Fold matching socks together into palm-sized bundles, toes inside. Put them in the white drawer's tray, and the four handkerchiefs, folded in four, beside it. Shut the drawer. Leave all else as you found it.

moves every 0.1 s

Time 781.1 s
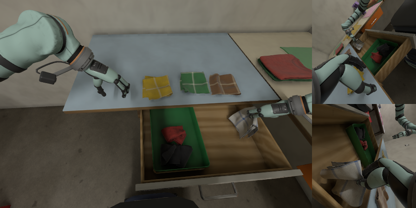C555 R600610315499593537400500497000t514533604i518545606m503546605e631572230 L467580316500600500400500502050t513492604i517429605m504429605e388549274 E495538

hold
hold
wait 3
R498503499500499496500
R496508499500499492500
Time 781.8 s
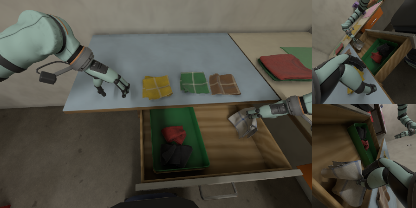C555 R599612315502593537400504496000t514533604i518545606m503546605e631572230 L467580316500600500400500502050t513492604i517429605m504429605e388549274 E495538

R494510499501500491500
R491509498501500490500
R487507498501500490500
R483505498501500490500
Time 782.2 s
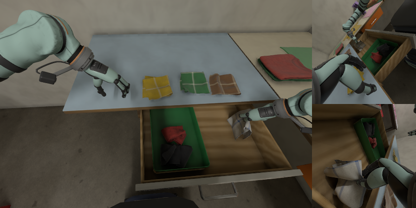C555 R595616315516591538402519497000t514533605i518545605m503546605e631571231 L467580316500600500400500502050t513492604i517429605m504429605e388549274 E495538

R482505498500500491500
R482505498500500493500
R482504498501500493500t501519492i498487495m500493497
R482503498501500494500t501516494i498489496
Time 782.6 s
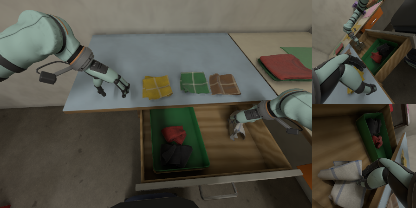C555 R588619314527588539405531497000t513533604i518545606m503545605e630570235 L467580316500600500400500502050t513492604i517429605m504429605e389549274 E495538

R483504498500500494500
R484506498500500494500i500489495m501494498
R484507498500500495500
R484508498500500495500
